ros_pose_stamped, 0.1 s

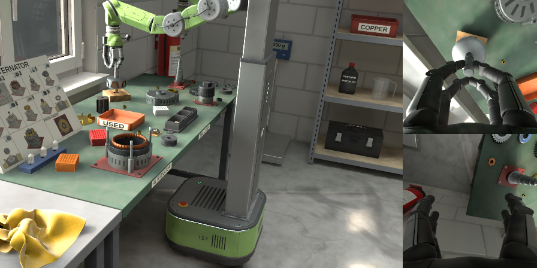R 400 -416 242, 0 0 -100, -23 97 0, 126, tips 18 -74 147, 18 74 147, -18 74 147, -18 -74 147. L 510 165 157, 0 -1 -100, -87 50 0, 9, tips 18 10 145, 18 -14 147, -18 -5 145, -18 4 145. Base. Camera -436 1939 614, 26 -90 -36, -95 -30 8
right_pose: {position: {x: 0.4003, y: -0.4159, z: 0.2425}, orientation: {x: -0.114, y: 0.993, z: 0.000, w: 0.001}}
right_gripper: {position: 0.1261}
right_thumb: {thumb_x: 0.0184, thumb_y: -0.0738, thumb_z: 0.1467}
right_index: {index_x: 0.0184, index_y: 0.0737, index_z: 0.1467}
right_middle: {middle_x: -0.0184, middle_y: 0.0737, middle_z: 0.1467}
right_ring: {ring_x: -0.0184, ring_y: -0.0737, ring_z: 0.1467}
left_pose: {position: {x: 0.5099, y: 0.1654, z: 0.1573}, orientation: {x: 0.502, y: -0.865, z: 0.004, w: 0.004}}
left_gripper: {position: 0.0088}
left_thumb: {thumb_x: 0.0181, thumb_y: 0.0104, thumb_z: 0.1454}
left_index: {index_x: 0.0184, index_y: -0.0145, index_z: 0.1465}
left_middle: {middle_x: -0.0184, middle_y: -0.0053, middle_z: 0.1451}
left_ring: {ring_x: -0.0184, ring_y: 0.0038, ring_z: 0.1451}
base: {forward: 0.0000, left: 0.0000, turn_left: 0.000}

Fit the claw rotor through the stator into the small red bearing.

right_pose: {position: {x: 0.3992, y: -0.4162, z: 0.2426}, orientation: {x: -0.114, y: 0.993, z: 0.001, w: 0.001}}
left_pose: {position: {x: 0.5033, y: 0.1784, z: 0.1802}, orientation: {x: 0.502, y: -0.865, z: 0.006, w: 0.007}}
left_gripper: {position: 0.0000}
left_thumb: {thumb_x: 0.0182, thumb_y: -0.0176, thumb_z: 0.1277}
left_index: {index_x: 0.0184, index_y: 0.0270, index_z: 0.1182}
left_middle: {middle_x: -0.0184, middle_y: 0.0328, middle_z: 0.1150}
left_ring: {ring_x: -0.0184, ring_y: -0.0343, ring_z: 0.1150}
base: {forward: -0.0002, left: 0.0002, turn_left: 0.000}
